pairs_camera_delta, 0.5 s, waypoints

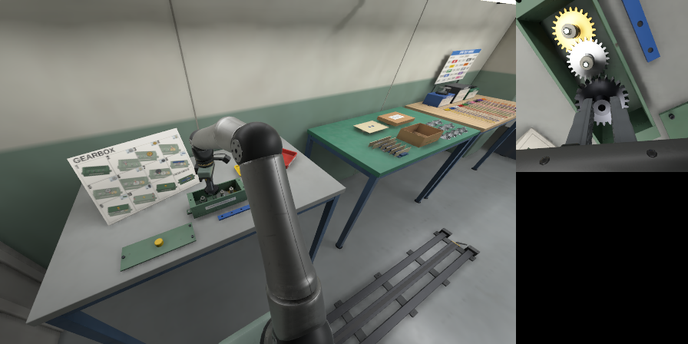R -207 61 787, 0 78 62, 7 62 -78, 18. Base. Camera 651, 0 -78 -62

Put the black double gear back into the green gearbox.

position x=-1 y=+9 z=+7 rotation rx=+0.1 ry=+0.0 rz=+0.0 grip=-18
